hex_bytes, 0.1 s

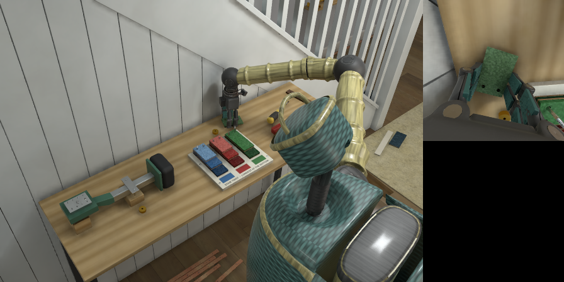R 91 1270 1528, 0 100 0, 27 0 -96, 55. Camera 1289, 0 68 74, 100 -1 0

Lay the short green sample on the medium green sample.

8008057CB80080080097E
